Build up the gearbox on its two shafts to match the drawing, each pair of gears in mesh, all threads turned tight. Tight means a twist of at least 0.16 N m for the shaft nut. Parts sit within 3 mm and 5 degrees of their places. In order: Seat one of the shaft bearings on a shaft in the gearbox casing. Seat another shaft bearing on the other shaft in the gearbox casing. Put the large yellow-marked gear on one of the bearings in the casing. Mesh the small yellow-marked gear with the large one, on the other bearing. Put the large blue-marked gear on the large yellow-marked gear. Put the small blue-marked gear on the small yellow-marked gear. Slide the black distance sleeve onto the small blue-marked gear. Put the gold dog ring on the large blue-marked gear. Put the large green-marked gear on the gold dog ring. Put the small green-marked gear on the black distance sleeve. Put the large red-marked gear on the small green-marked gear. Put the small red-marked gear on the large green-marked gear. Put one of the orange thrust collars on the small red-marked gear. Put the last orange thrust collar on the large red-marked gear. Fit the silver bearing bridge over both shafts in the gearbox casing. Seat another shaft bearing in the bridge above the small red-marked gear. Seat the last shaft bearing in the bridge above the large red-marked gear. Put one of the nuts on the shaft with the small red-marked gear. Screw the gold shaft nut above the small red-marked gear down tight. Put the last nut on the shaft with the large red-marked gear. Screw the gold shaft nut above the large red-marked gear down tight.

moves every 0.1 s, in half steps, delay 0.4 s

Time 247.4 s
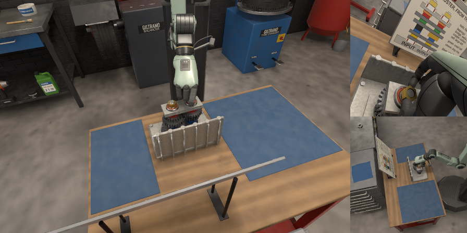C545 R506623393500600501496501400017t522531629i524579631m508554575r487551567e497610497

Rt499492514i498510516r500499505
Rt503490509m500500502
Rt502491504i500509505
Rt500495501i500506501
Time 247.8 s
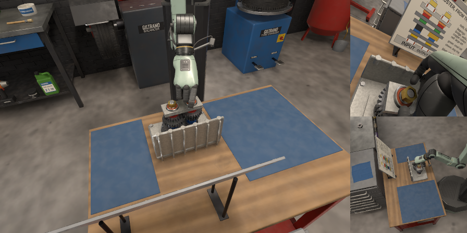C545 R506623393500600501496501400036t520517637i521593636m508552586r487550576e497609497

hold
hold
hold
hold
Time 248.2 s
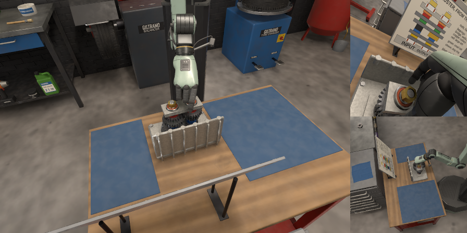C545 R506623393500600501496501400052t521507649i519603650m508552589r487549580e497609497

hold
R500496500
R500490500
R498488502
R499488504
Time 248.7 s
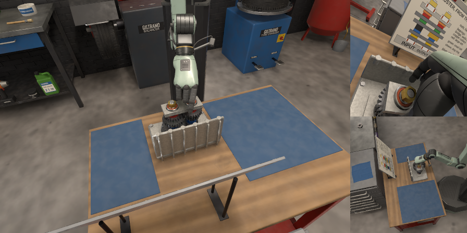C545 R506623393500600501496501400056t520505649i519608650m508552589r487549580e497609497

R501488504
R501490506
R502492508
R502494508
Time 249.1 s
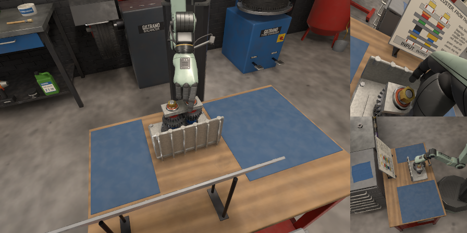C545 R506621394500600501496501400056t520505649i519608650m508552589r487549580e497609496

R502496508
R502500510
R502500510
R500500510
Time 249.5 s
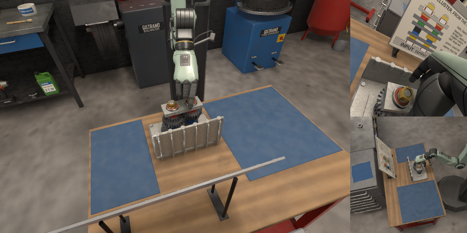C545 R506619395500600501496501400056t520505649i519608650m508552589r487549580e497609496

R500500510
R502500510
R502500510
R499500513
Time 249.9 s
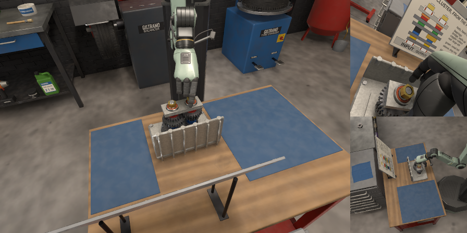C545 R506619397500600501496501400056t520505649i519608650m508552589r487549580e497610498

R484500524
R472500534
R480500541
R496500542i500496500
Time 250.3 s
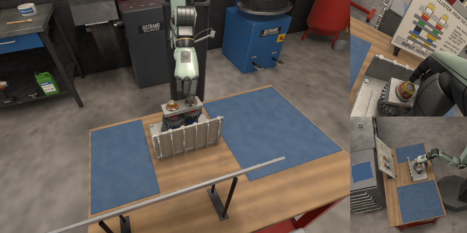C545 R506619400500600501496501400056t520505649i519608650m508552589r487549580e497610501

R519500533i501494501
R537500521i502494501
R546502503i504495501
R545502482i504501500
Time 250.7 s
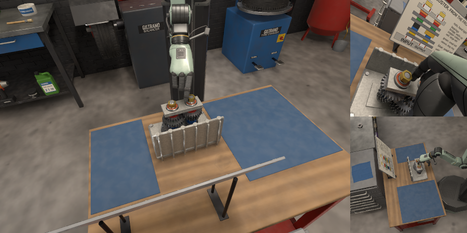C545 R502619408500600500496500400058t520505649i518612649m508552589r487549580e496610509

R528502466i503505500
R506502458502498500500i501508500
R480500463i499509500
R465498477i498509499
